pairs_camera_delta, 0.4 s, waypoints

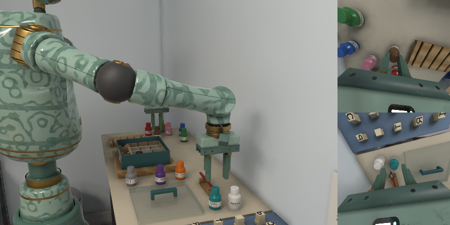R 136 177 906, 1 97 23, -97 7 -24, 42. L -56 68 1538, 2 97 24, -97 8 -24, 22. Base. Camera 1299, -2 -97 -24

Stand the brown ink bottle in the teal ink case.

R: position x=+0 y=+0 z=+0 | L: position x=-2 y=-56 z=-22 rotation rx=+0.1 ry=+0.0 rz=-0.1 grip=-5 | base forward=+0 left=+0 turn_left=+0.0
